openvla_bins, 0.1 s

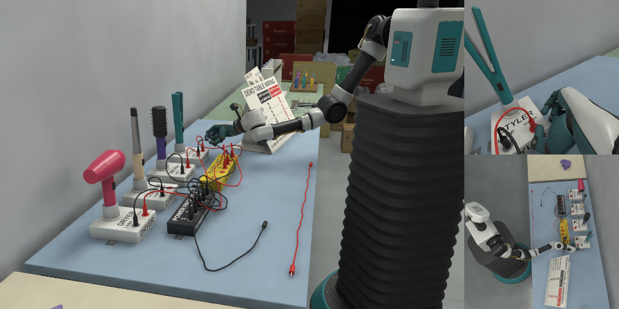R -101 -47 1625, -69 72 -6, -47 -38 79, 11, tips 18 29 106, 17 65 108, 6 44 73, -10 40 63, -22 39 57. Base. Camera 1379, 0 -94 -34

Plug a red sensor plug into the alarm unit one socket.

132 120 126 131 129 122 29 128 127 128 128 128 128 128 128 128 128 128 128 128 128 129 128 128 128
